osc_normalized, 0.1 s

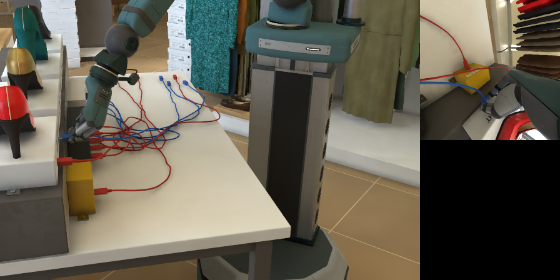R 714 -308 160, 13 -69 -71, 76 53 -38, 2, tips 15 34 124, 16 57 126, 7 45 63. Base. Camera 1583 371 628, -85 -34 -41, -38 93 2

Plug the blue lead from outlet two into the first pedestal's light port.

[0.000, 0.000, 0.000, 0.000, 0.000, 0.000, 0.99, 0.000, 0.000, 0.000, 0.000, 0.000, 0.000, 0.000, 0.000, 0.000, 0.000, 0.000, 0.000]
